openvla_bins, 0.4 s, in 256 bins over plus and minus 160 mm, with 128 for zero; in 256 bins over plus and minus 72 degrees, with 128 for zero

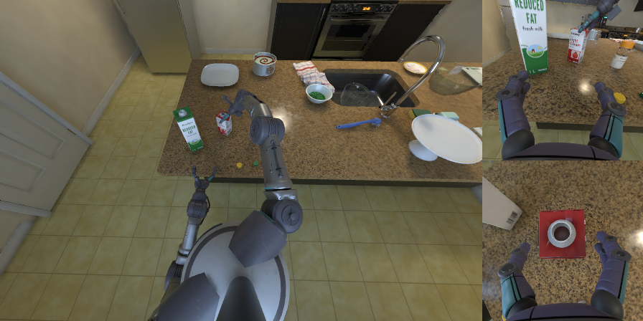R -74 -218 782, -52 16 84, 48 -76 44, 76, tips 0 -44 96, 8 43 97, -8 43 97. L -154 34 678, 2 -81 59, 100 2 -1, 76, tips 0 44 96, 8 -43 97, -8 -43 97. Camera 1604, 0 -50 -87

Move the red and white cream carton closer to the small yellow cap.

121 131 140 128 128 128 232 128 128 128 128 128 128 128 128 128 128 128 128 128 128 128 233 128 128 128 128 128 128 128 128 128
